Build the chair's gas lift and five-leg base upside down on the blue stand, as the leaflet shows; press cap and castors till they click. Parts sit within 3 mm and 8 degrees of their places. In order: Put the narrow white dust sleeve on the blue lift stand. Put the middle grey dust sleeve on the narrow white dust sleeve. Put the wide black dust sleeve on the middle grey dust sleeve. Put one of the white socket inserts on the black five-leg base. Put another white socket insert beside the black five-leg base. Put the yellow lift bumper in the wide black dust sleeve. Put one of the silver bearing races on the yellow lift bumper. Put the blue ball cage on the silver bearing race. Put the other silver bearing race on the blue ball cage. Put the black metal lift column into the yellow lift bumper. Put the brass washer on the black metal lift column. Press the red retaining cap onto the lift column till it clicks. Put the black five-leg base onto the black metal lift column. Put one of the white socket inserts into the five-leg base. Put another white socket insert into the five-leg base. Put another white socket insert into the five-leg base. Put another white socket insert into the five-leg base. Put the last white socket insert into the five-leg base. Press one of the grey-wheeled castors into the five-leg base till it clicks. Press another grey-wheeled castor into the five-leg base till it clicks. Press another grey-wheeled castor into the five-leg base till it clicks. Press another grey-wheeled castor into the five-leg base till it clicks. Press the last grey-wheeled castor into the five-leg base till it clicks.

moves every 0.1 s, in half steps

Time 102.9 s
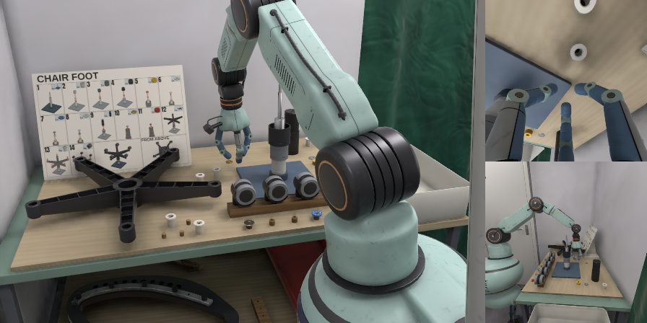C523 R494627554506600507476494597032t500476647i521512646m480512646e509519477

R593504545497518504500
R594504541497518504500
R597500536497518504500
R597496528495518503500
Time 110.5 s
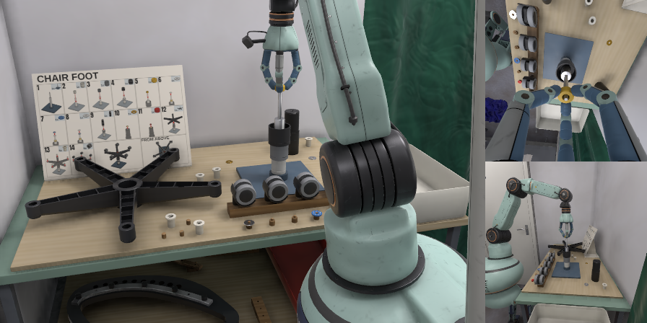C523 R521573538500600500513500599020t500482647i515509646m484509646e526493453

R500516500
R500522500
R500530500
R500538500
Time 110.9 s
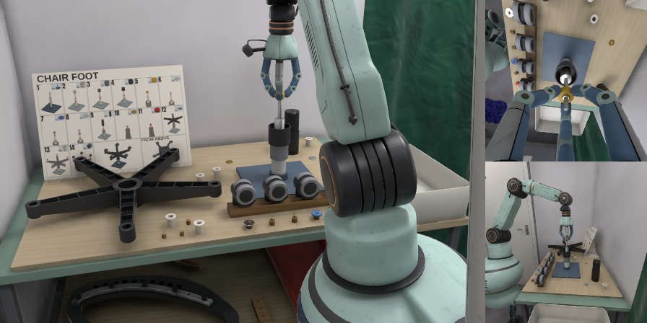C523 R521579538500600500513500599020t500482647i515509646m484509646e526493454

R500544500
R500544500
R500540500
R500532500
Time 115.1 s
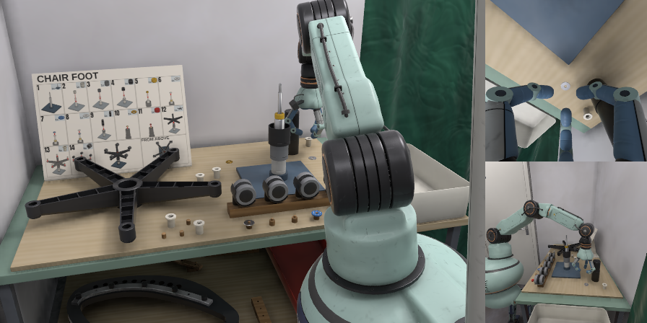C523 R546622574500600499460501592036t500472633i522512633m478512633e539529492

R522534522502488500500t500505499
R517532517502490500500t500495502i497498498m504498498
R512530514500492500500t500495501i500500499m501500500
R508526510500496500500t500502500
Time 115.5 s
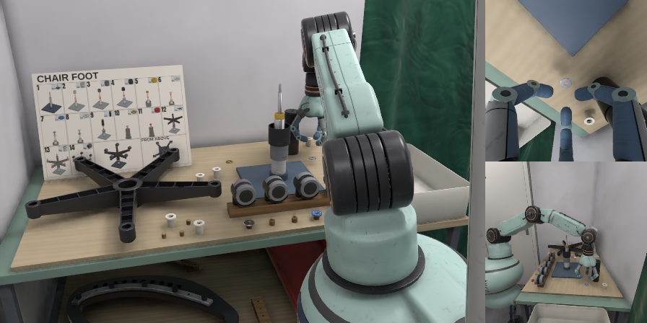C523 R550629578500600499454501589035t500470634i520511632m481511632e542537496

R503524505i501501501m499501501
R500516500
Rt500502499m499500500
R500502500
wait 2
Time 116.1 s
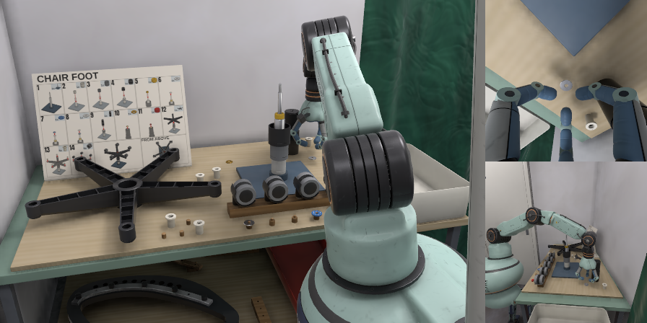C523 R550631578500600500454500589032t500476632i521512633m479512633e543539497

R500510500
R500524500
R500532500
R500532500
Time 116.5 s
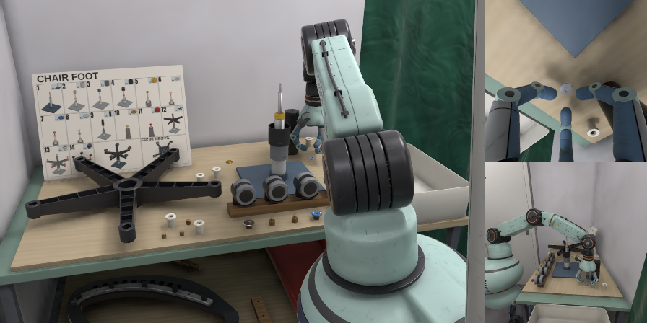C523 R550636578500600499454501589032t500476632i521512633m479512633e543542498

R500528500
R500524500
R502520500
R502514500
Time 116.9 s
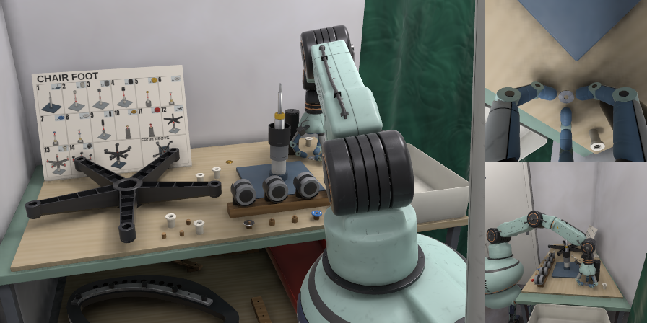C523 R550641578500600499454501589032t500476632i521512633m479512633e543545499

R500506500
hold
hold
Rt500505500i496497500m504498500
hold
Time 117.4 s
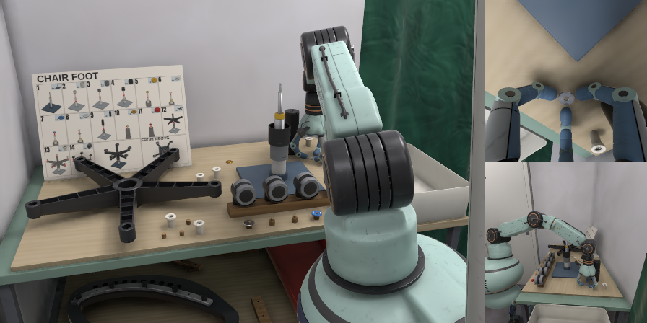C523 R550642578500600500454500589029t500478632i519511632m480511632e543545499

Rm504498500
Rt500503500i496498500m504498500
Rt500503500i496498500m504498500
R500502500t500503500i496498500m504498500
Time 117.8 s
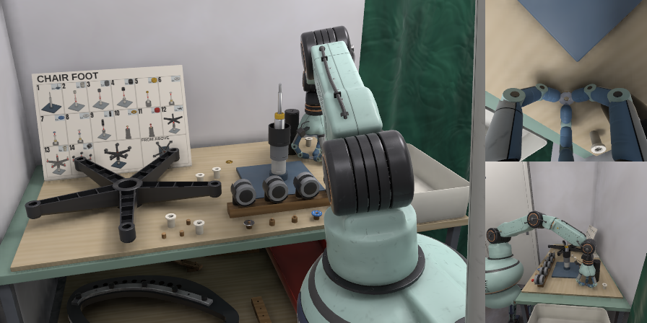C523 R550642578500600500454500589019t500482632i515509632m485509632e543545499

Rt500504500i496498500m504498500
Rt500500499i499499499m501499499
Rt500502498i496498497m504498497
Ri495497496m505497496
hold
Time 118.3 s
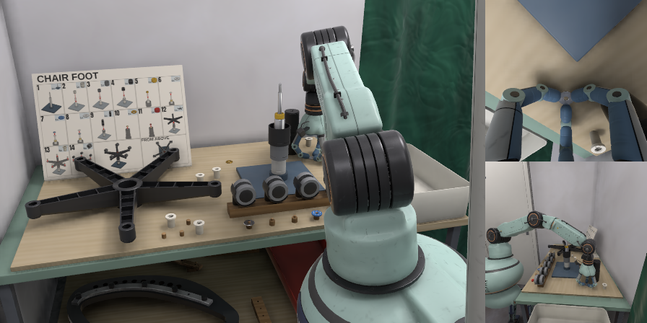C523 R550642578500600500454500589019t500482632i515508632m485509632e543545499

hold
hold
hold
R500480498
R499456494
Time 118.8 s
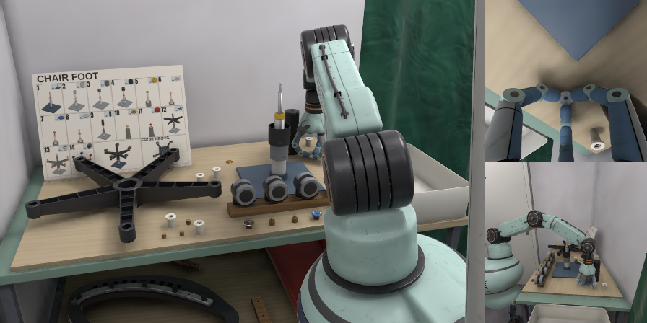C523 R550639578500600500454500589019t500482632i515508632m485508632e543544498

R495432483502498502500
R491422470
R485412461
R478408455498500502500
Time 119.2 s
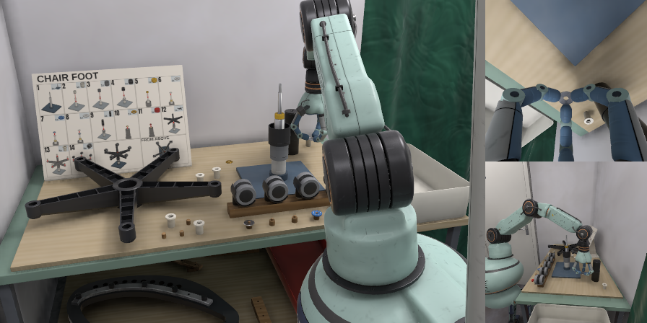C523 R547621571499600501453499588019t500482632i515508632m485508632e541528491

R471406456
R469404456
R469406456498498502500
R467408455
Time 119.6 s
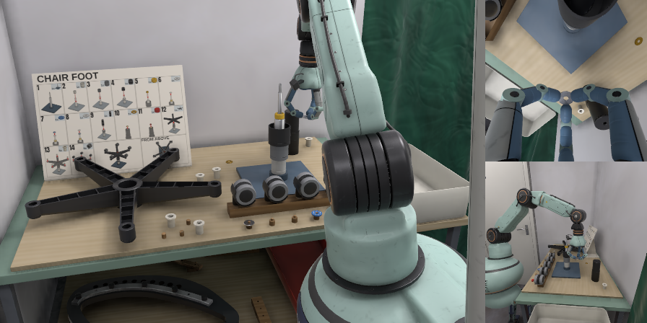C523 R541600561498600500452499588019t500482632i515508632m485508632e537512480

R464410453
R460412452498500500500
R456416451498500498500
R454418451
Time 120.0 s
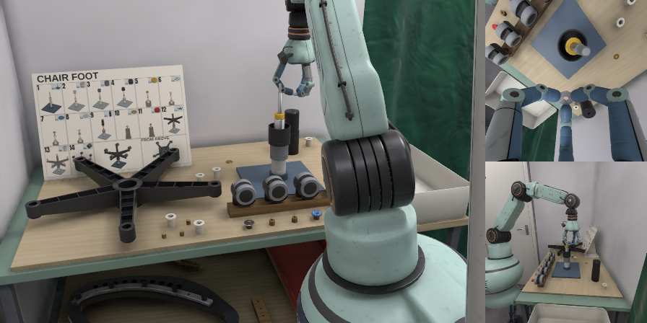C523 R532581551499600500452499588019t500482632i515508632m485508632e532501467

R458424454
R459432456498500498500i495499497m504497497
R464444463
R469458470500500500500
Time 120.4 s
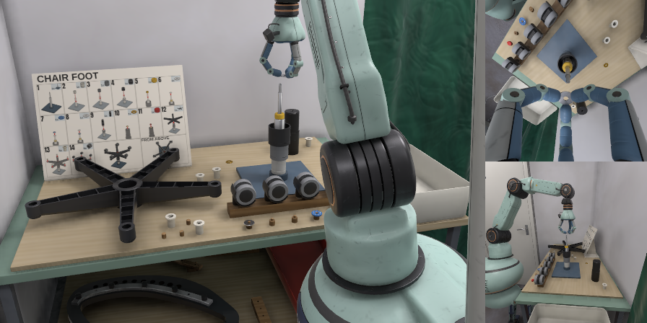C523 R523567541500600500453500588019t500482632i515508632m485508632e528494456

R480482478
R488504486
R493508493
hold
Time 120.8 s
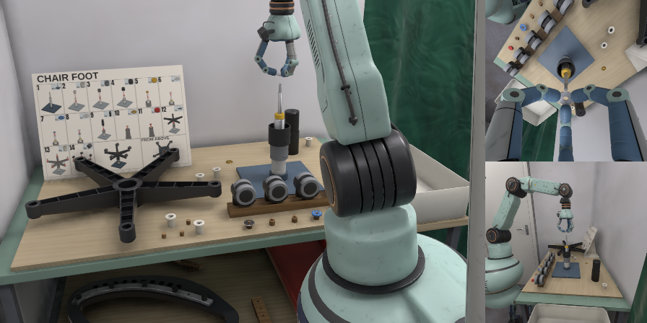C523 R521567539500600500453500588019t500482632i515508632m485508632e527492452

hold
hold
R500504500
R500508500
R500510500
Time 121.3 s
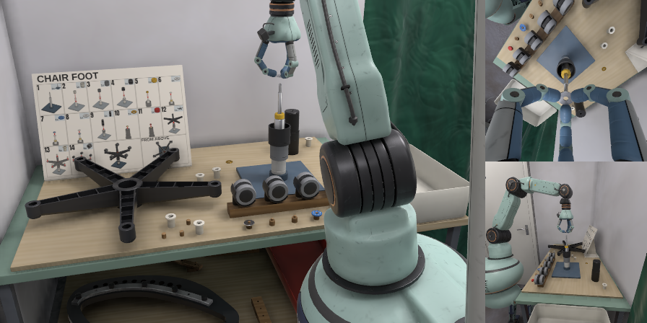C523 R521568538500600500453500588019t500482632i515508632m485508632e527492452

R500512500
R500512500
R500510500
R500510500
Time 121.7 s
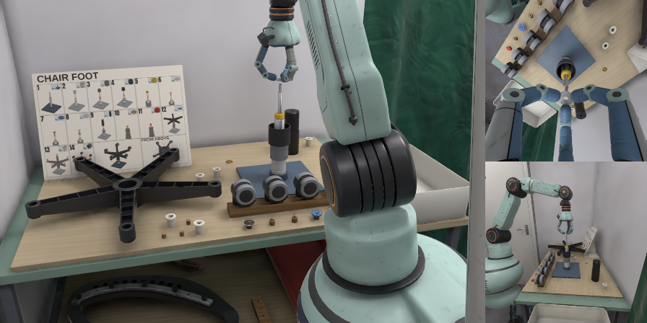C523 R521570538500600500453500588019t500482632i515508632m485508632e527492453

R500512500
R500510500
R500508500
R500506500
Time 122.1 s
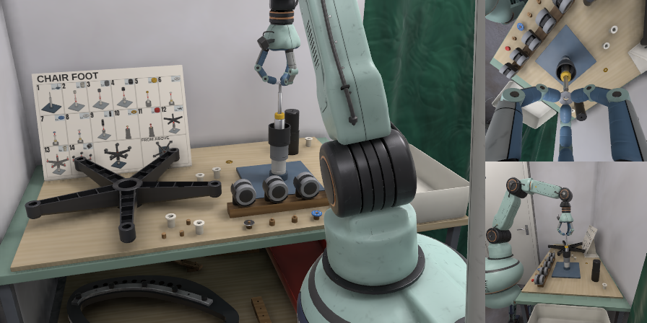C523 R521572538500600500453500588019t500482632i515508632m485508632e527493453

R500506500
R500506500t500503498i496498498m505498498
R500508500
R500510500
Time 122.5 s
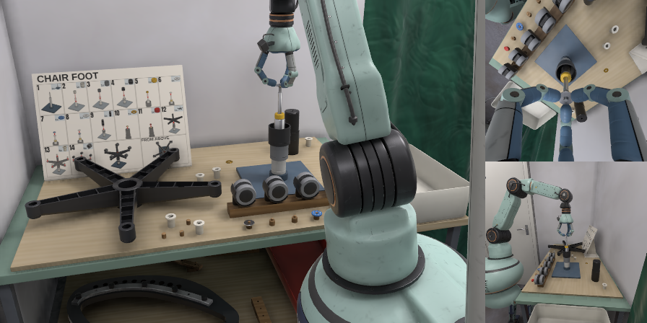C523 R521574538500600500453500588019t500482632i515508632m485509633e526493453

R500512500
R500512500
R500510500
R500510500
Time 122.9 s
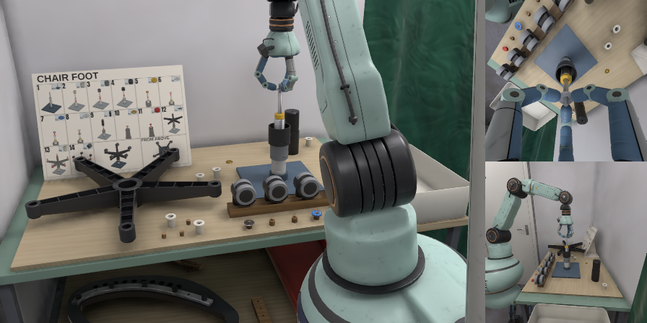C523 R521576538500600500453500588019t500482632i515508632m485509633e526493454

R500510500
R500508500t500501499i498499498m502499498
R500504500t500500501i499500500m501500500
Rt500498500i502501500m498501500
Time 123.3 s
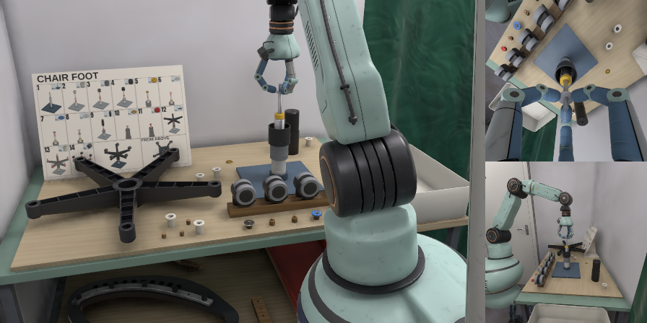C523 R521578538500600500453500588019t500482633i515508632m485509633e526493454

Rt500495500i504502500m496502500
Rt500494500i506503500m494503500
Ri505503500
hold
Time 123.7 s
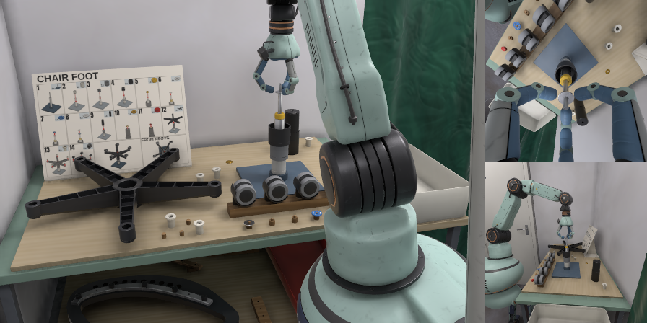C523 R521578538500600500453500588030t500476633i520511632m480511633e526493454

hold
hold
hold
R500480500
R500462498
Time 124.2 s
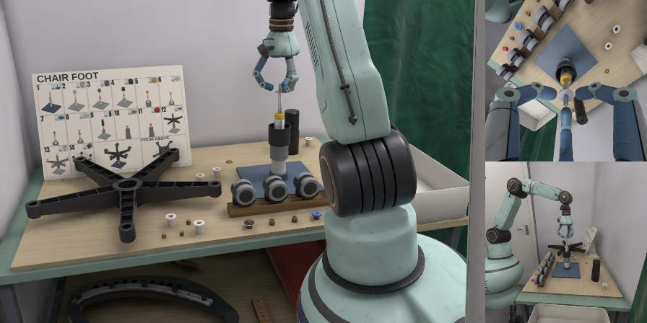C523 R521575538500600500453500588032t500476633i521512632m480512633e526493454

R509466483500502498500
R518484467500504500500
R523508449500506500500
R527532438500508500500
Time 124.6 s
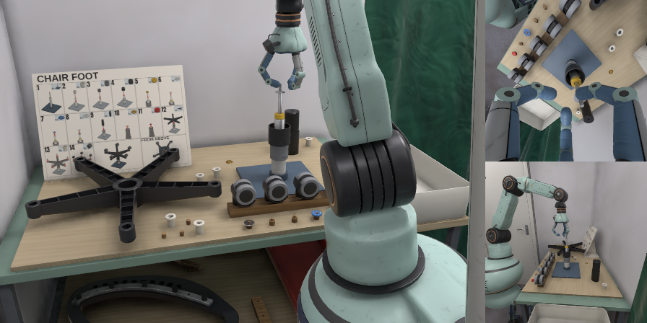C523 R525574530500600500456500590032t500476633i521512632m480512633e527489447

R527554432500510500500
R525570431500510500500
R524578433500510500500
R524580433498510500500
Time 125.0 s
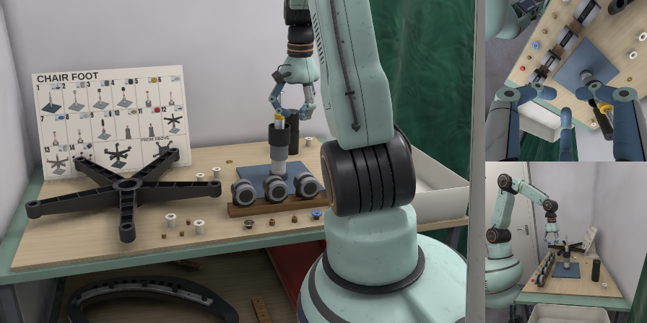C523 R531589515500600501463499593032t500476633i521512632m480512633e528486438

R522580433498510498500
R522580433500510498500
R522580435500510500500
R522578437500510500500
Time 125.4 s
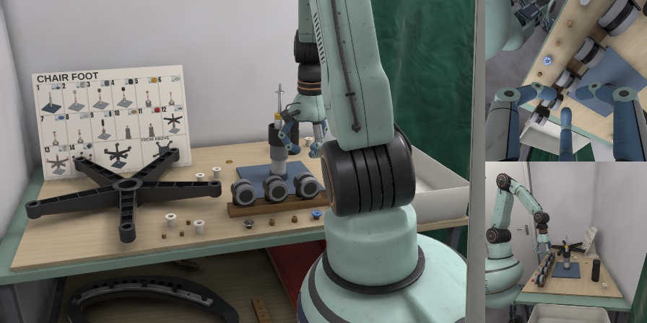C523 R536607500500600501470500595032t500476633i521512632m480512633e528485436

R521578441500510500500
R518574446498508500500
R514566458498506500500
R510560469500506500500
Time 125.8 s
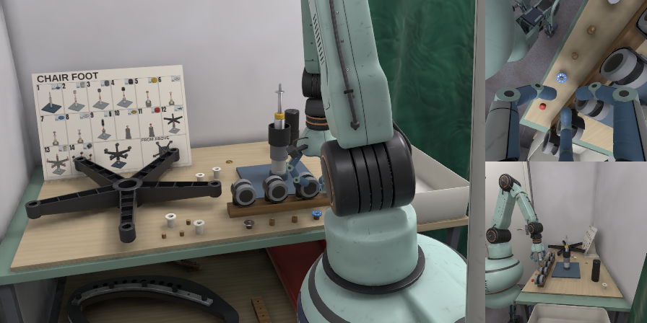C523 R540623489500600500476500597032t500476633i521512632m480512633e529487441

R505550483
R503538492
R501522496
R500506498
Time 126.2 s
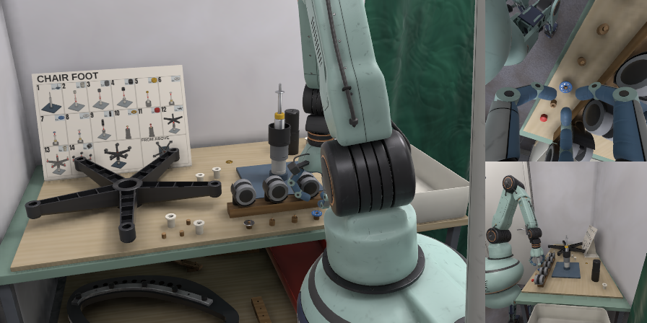C523 R540630487500600500477500597032t500476633i521512632m480512633e529490448

hold
hold
R500512502
R500524502
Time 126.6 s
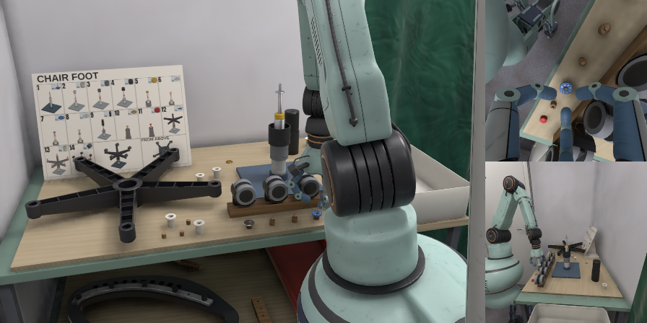C523 R541631487500600500477500597032t500476633i521512632m480512633e529490449

R502530500
R502530500
R500528500
R500524500
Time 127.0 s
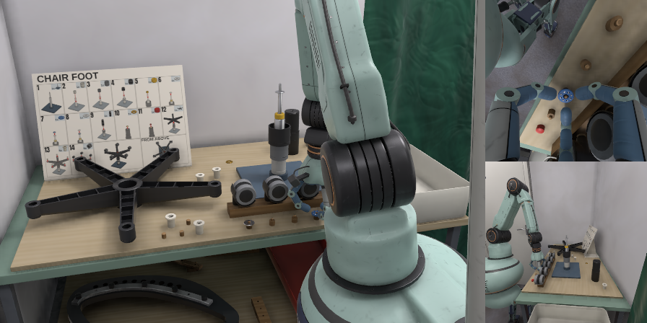C523 R541638487501600500477500597032t500476633i521512632m480512633e529494456

R500518498
R500512500500502500500
hold
R500502500500500500500
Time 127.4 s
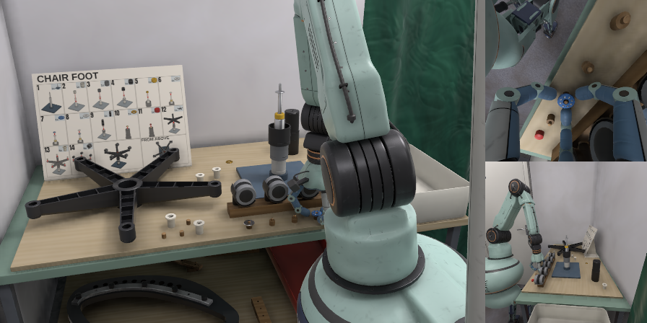C523 R541640487501600500478500598032t500476633i521512632m480512633e528496459

R500500500t500506500i496498500m504497500
hold
Rt500506500i496498500m505497500
Rt500504500i496498500m505498500
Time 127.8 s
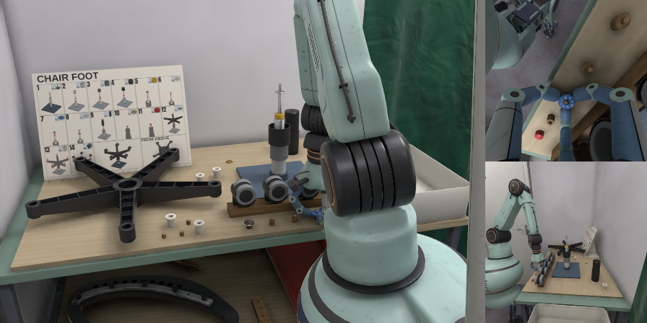C523 R541640487501600500478500597022t500481633i518510633m484509633e528496459

Rt500498500i496498500m505498500
Rt500499500i499500500m501500500
Rt500502498i497498498m503498498
Rt500504497i495497496m505498496
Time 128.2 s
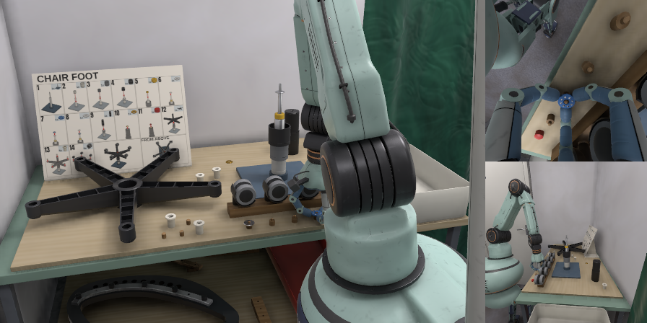C523 R541640487501600500478500597021t500481633i517510633m485508633e528496459

Rt500504498
hold
Rt500502499i496498498m504498498
hold
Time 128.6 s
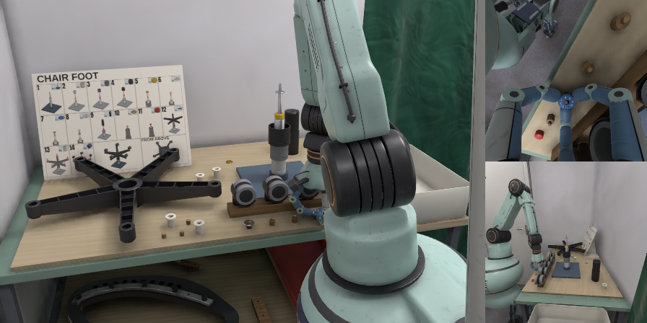C523 R541640487501600500478500597020t500482632i516509632m486508632e528496459

hold
R500480500m504499498
R498458500
R494440501
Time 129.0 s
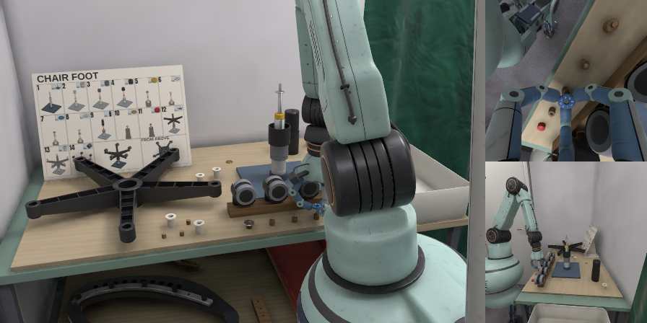C523 R540634487500600500478500597020t500482632i516509632m485508632e529493454

R491428504498500500500
R489418518
R484414534
R481420549
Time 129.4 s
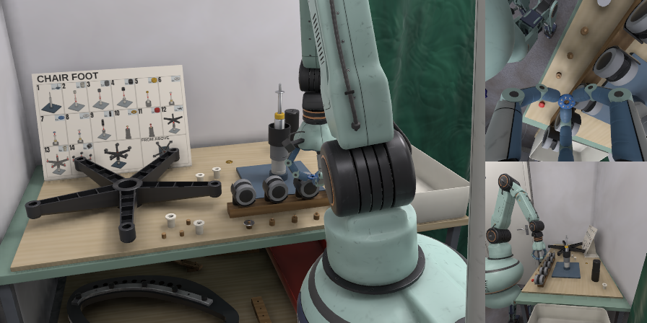C523 R537616493500600500478501597020t500482632i516509632m486508632e528486439

R479424561
R478428563
R476426563
R476426563
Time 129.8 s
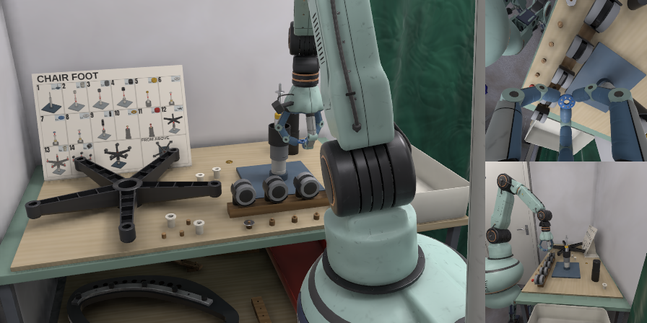C523 R532599507501600499478501597020t500482632i516509632m486508632e528485436

R478428563
R478430563
R478428565
R478430565
